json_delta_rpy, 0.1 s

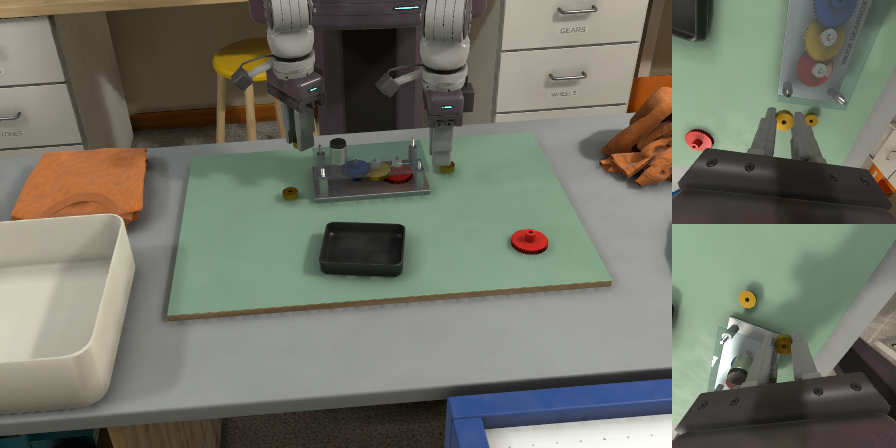R 365 -113 845, -1 0 -100, -77 -64 0, 23. L 417 116 843, 0 0 -100, -100 -7 1, 23. Base. Camera 1485 22 1493, -80 -6 -59, -4 100 -5

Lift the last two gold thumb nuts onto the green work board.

{"right": {"position": {"x": -0.6, "y": -5.8, "z": -9.2}, "rotation": {"roll": 0.1, "pitch": -0.2, "yaw": -11.9}, "grip": 0.20}, "left": {"position": {"x": -0.9, "y": 5.2, "z": -9.3}, "rotation": {"roll": -0.1, "pitch": -0.1, "yaw": -12.1}, "grip": 0.20}}
